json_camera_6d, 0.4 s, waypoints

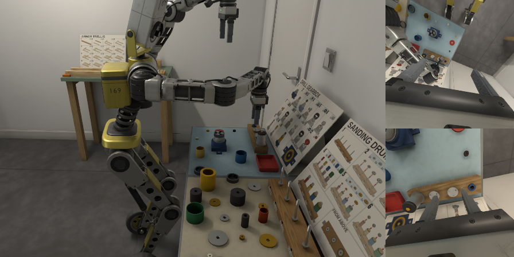R 288 -44 1293, -1 90 43, 3 -43 90, 55. L 139 -382 1180, 0 90 43, -15 -42 89, 110. Base. Camera 613, 0 -90 -43
{"right": {"position": [0.288, -0.044, 1.293], "rotation": [-0.999, -0.026, 0.022, 0.031, -0.426, 0.904], "gripper": 0.055}, "left": {"position": [0.139, -0.382, 1.180], "rotation": [-0.989, 0.061, -0.134, -0.147, -0.425, 0.893], "gripper": 0.110}, "base": [0.000, 0.000, 0.000]}

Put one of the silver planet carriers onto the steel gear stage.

{"right": {"position": [0.301, -0.029, 1.307], "rotation": [-0.999, -0.020, 0.035, 0.040, -0.429, 0.902], "gripper": 0.055}, "left": {"position": [0.139, -0.382, 1.180], "rotation": [-0.989, 0.060, -0.134, -0.147, -0.424, 0.893], "gripper": 0.110}, "base": [0.000, 0.000, 0.000]}
